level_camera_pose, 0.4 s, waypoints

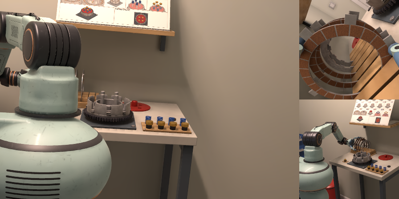R -342 350 1580, 99 5 10, -5 100 -1, 132, tips 0 -78 148, 58 34 150, -65 39 148. Base. Camera 431, 2 24 97, 100 -9 0
R414588645599505510495600499132t500500500i500500500m500500500 B500500500

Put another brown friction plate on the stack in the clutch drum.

R414587645599505510495600499117t500518504i488492501m518480504 B499500500
